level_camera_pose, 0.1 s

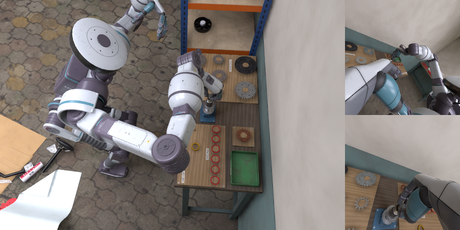R 158 1357 843, 0 100 3, 88 1 -48, 8, tips 18 37 153, 34 65 155, 9 67 154. L -150 1190 1127, -52 32 -79, -85 -20 48, 119, tips 21 14 152, 30 -130 154, 6 -130 154. Base. Camera 2341, -2 88 48, 100 2 0
R539839461500600503588501452008t500500500i500500500m500500500 L463797532448532421415480548119t500500500i500500500m500500500 B500500500

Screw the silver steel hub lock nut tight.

R540839461500600501561501421000t504511497i499495498m499494497 L463798532448532420414480548119
